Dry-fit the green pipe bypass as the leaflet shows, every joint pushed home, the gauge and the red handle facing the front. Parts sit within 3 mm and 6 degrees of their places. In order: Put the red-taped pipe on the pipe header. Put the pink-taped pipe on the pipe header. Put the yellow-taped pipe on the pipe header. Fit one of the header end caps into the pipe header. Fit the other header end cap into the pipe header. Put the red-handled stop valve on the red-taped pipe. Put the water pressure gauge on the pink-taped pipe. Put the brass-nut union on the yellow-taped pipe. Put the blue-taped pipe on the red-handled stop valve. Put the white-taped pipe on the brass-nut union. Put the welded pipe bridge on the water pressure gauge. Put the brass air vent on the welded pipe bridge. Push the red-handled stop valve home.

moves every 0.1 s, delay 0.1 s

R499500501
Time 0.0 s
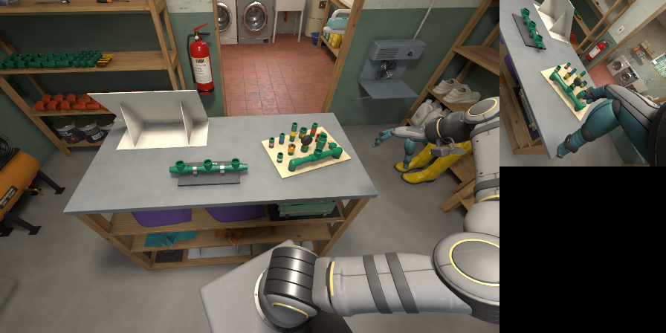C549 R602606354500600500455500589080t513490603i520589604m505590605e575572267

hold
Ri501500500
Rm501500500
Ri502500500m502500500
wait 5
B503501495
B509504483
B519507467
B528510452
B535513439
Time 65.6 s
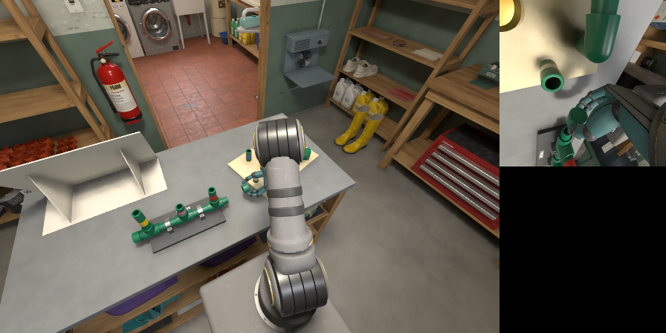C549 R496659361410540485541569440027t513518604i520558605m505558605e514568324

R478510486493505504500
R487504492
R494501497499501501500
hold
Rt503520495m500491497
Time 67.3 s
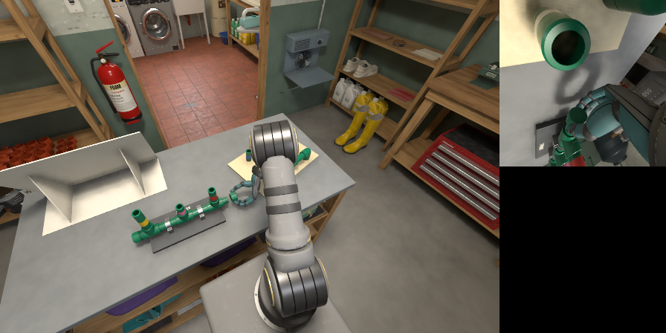C549 R486663355407531481536565432027t514518604i520558605m505558605e512572327

R489500495
R489500494
R489499494
R489499494
R492500496
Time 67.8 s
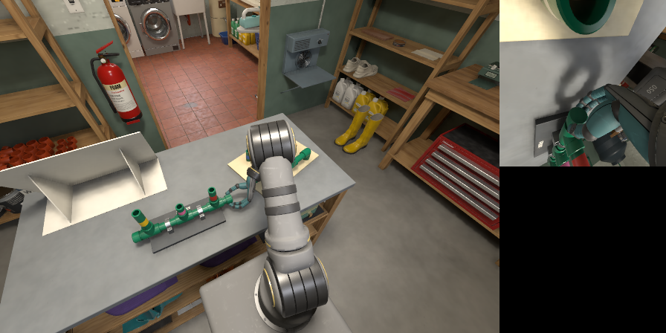C549 R482663353407531480536565433027t514518604i520558605m505558605e510572326

hold
hold
hold
R498500500
R497500499
hold
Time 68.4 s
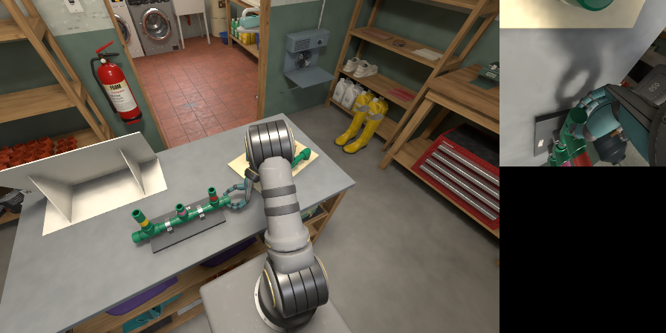C549 R480663352407531480536565433027t514518604i520558605m505558605e510571325

hold
Rt500515497i499492498m500494498
R499500500t500505499i500497499m500498499
Rt500499500i500501500m500501500
Rt500499500i500501500m500501500
R500500501t500498500i500502500m500502500
R501500501t500498500i500502500m500502500
Rt500495500i500507500m500506500
R504499502t500494500i500508500m500508500
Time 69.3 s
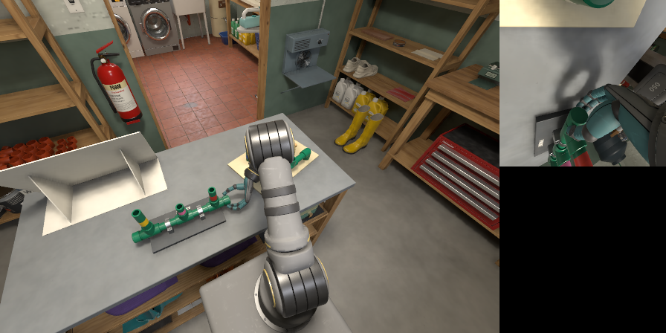C549 R480663352407531480536565433033t513515604i520561605m505561605e510571325

R512496503
R522492505501499499500
R532487509504496496500m500501500
R539482513507492491500
R542477518511489488500
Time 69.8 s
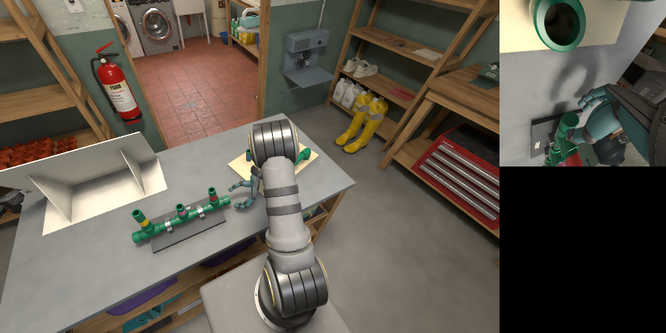C549 R487661354408533479539565435046t513510604i520568605m505569605e511570325

R542474521512488486500t499500500
R540470525513487485500
R537469528513486484500
R535468530513486484500
R533468532513486484500
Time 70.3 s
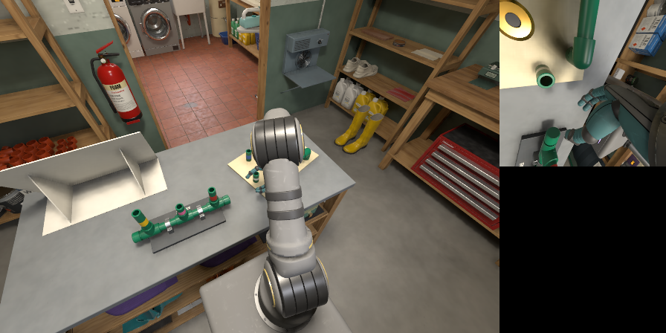C549 R505650363422555471562565456046t512510604i520568605m505569605e512565321

R531468534513487485500
R529469536514486485500
R528470537514487485500
R527472538514486484500
R527474540513487484500
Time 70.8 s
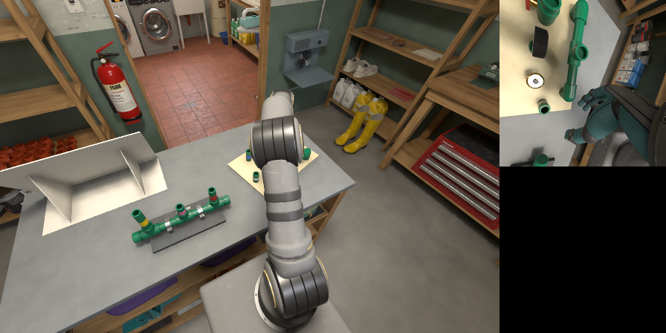C549 R518638378442576471581555482046t512510604i520568605m505569605e512564319

R526477542513487484500
R527482544513487484500
R527486545514486485500
R526493546514486485500
R526499546514486485500
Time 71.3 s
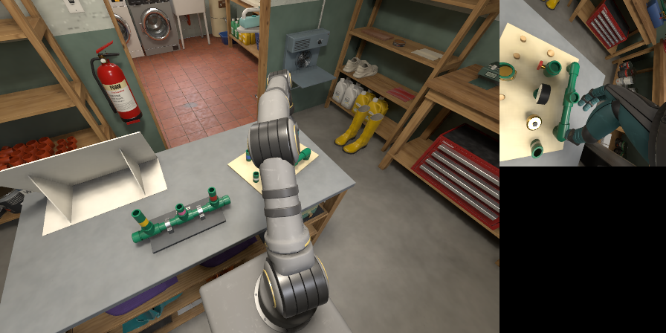C549 R530630396466591477593537508046t512510604i520568605m505569605e511569323

R524509545514487484500
R522517544514487484500
R519527539514487485500
R516533533513487486500
R511534522511490488500
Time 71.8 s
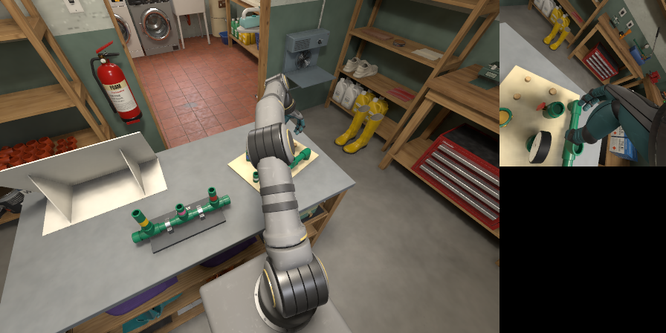C549 R540636414490599491595512530046t512510604i520568605m505569605e511576329

R506529513508493492500
R502520506505496495500
R501511502
hold
hold
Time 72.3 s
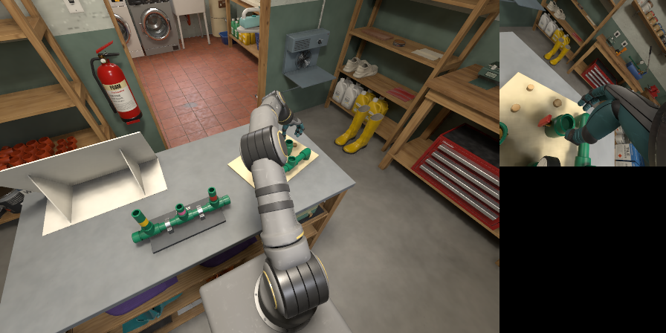C549 R542645419500600500592500539046t512510604i520568605m505569605e507580331

hold
hold
R499510499
R498519498t500503500i500497500m500497500
R498526498t500505500i500495500m500495500
R499525500t500505500m500495500
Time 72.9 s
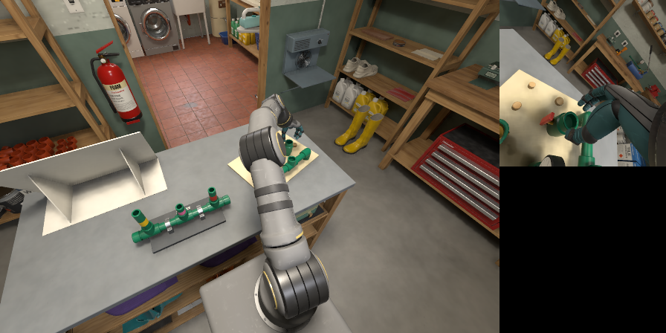C549 R542649418500600500592500539044t512511604i520567605m505567605e507580331

R500518500t500505500i500495500m500495500
R500510500t500504500i500495500m500495500
Rt500504500i500495500m500495500
Rt500504500i500495500m500495500
Rt500501500i500495500m500497500
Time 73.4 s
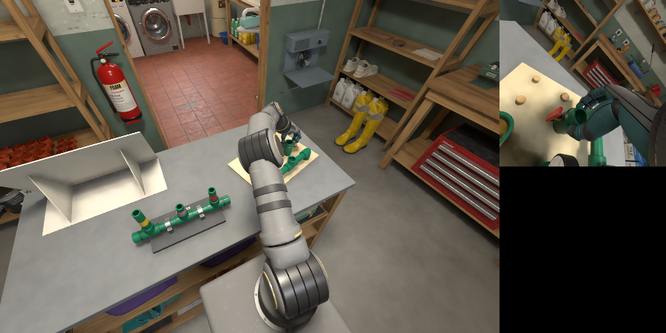C549 R542655418500600500592500539031t513517604i520560605m505560605e506583332

Rt500504499i499498499m500498499
Rt501512498i499495499m500495498
Rt502519495i498493498m500493497
R500494500t502519495i499492498m500492497
R500484500t502519495i499490498m499490497
R495469498
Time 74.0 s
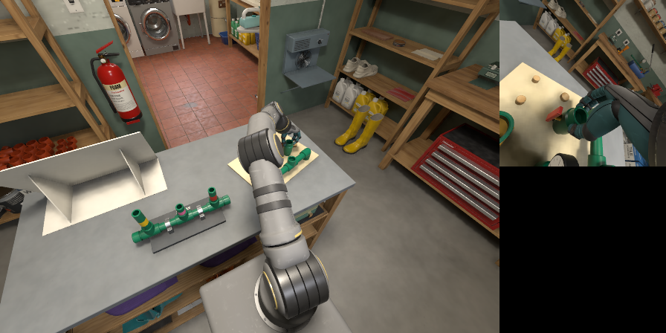C549 R542654418500600500592500539027t513519604i520559605m506559605e506583332

R487456493
R475449486500499500500
R464449479
R456454474
R451459470500499500500
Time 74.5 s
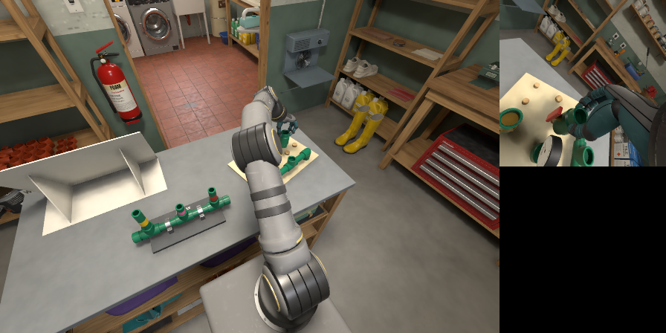C549 R533636414500600500592500540027t513518604i521558606m505558605e503574326

R449463468
R447466466499499500500
R446469464499499500500
R446472462
R447474460499499500500
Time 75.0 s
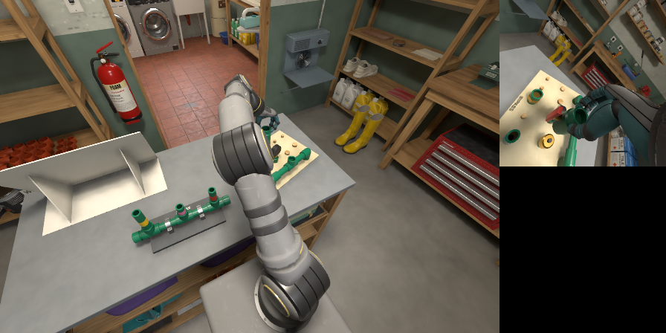C549 R512622400500600501591500541027t513518604i521558606m505558605e497563311

R448476458t500519495i498490497
R449478456499499500500
R449481453
R451483451
R453486448500499500500
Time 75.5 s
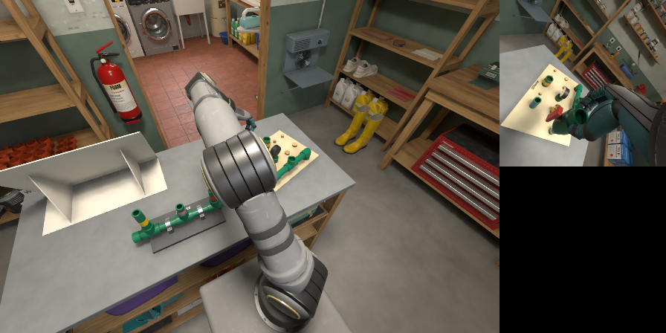C549 R491613382500600500591500542027t512518604i520558605m504558605e496556297

R456491446
R459496443499499500500
R464504441499499500500
R470513441
R478520450
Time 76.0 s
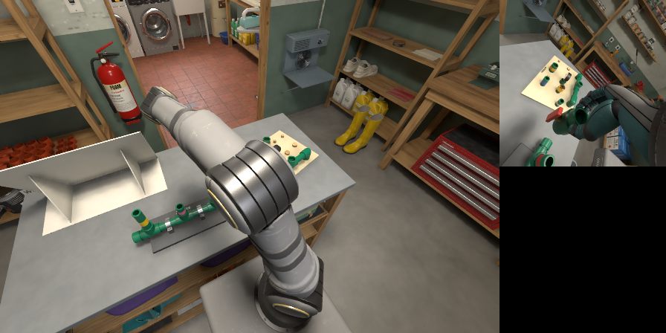C549 R474611359500600500590500544027t512518604i520558605m504558605e501551287

R486524465
R493521481
R497514492
hold
R501502500
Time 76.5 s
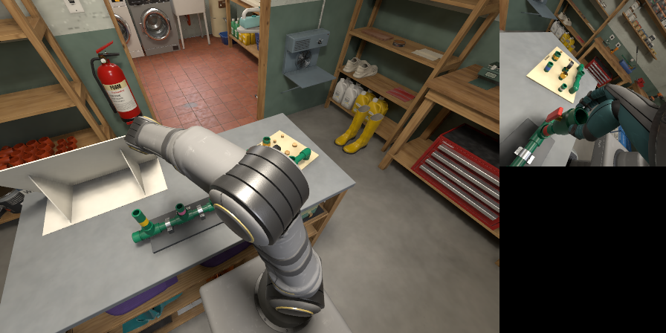C549 R469619347500600500590500544027t512518604i520558605m504558605e503550283

hold
hold
hold
R501506501
R502511501500501499500
R502515501
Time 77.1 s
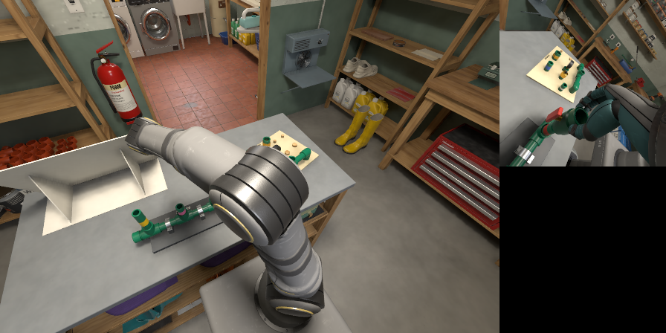C549 R469619347500600500590500544027t512518604i520558605m504558605e502550283

R502514501
R501513500
R501513500
R500513500
R500512501
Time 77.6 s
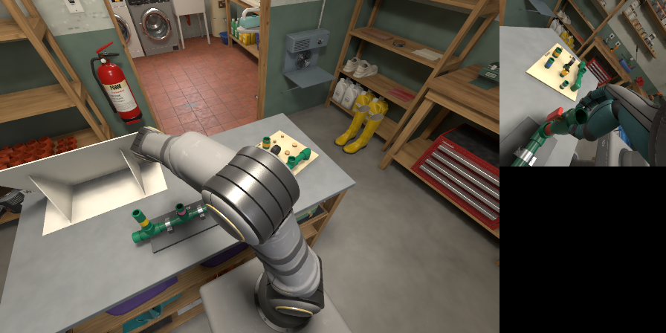C549 R469626347501600500590499543027t512518604i520558605m504558605e500551284

R500508501
hold
hold
hold
Rt501510498i499495499m500495499
R501502500t500501500i500500501m500499500
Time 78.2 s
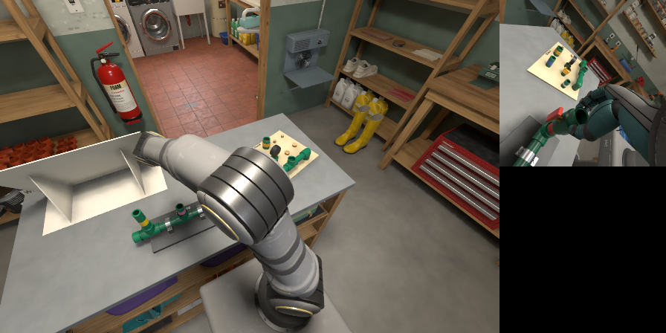C549 R469628348501600500590499543027t512518604i520558605m504558605e499551284

R501501500t500499500i500501500m500501500
Rt500499500i500502500m500502500
R500500501t500499500i500502499m500503500
R500497501t500498500i500503500m500503500
R500488501t501492500i500509500m500508500
R500477503500498500500t501500500i500501500m501500500
R499467510500492500500t501503500
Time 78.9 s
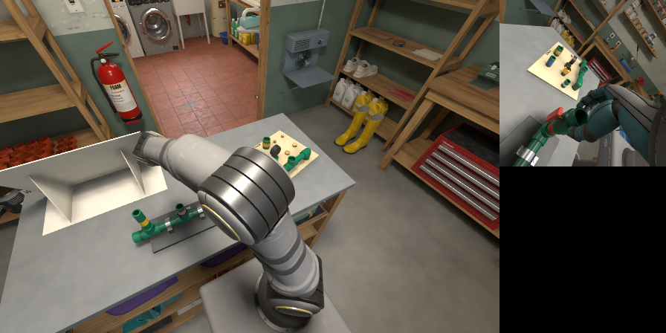C549 R469627347501600500590499543036t512514604i520563606m504563605e499551284

R497462520500485500500
R495463532500480500500
R494468542500477500500
R496474549500476500500
R498480552500476500500
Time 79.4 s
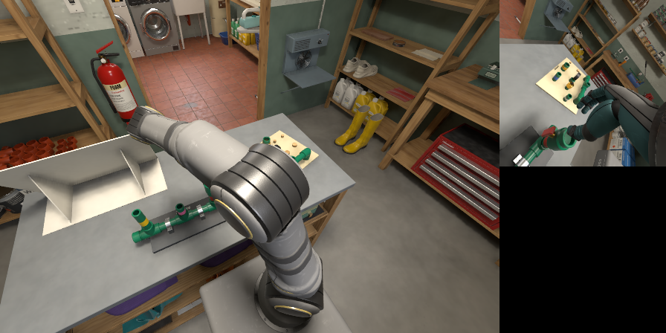C549 R467613356501600500580500560033t513516604i520562605m505562605e503550284

R502484554501476500500
R505489556501476501500
R510492556501475501500
R514496556500475501500
R520499554501475500500
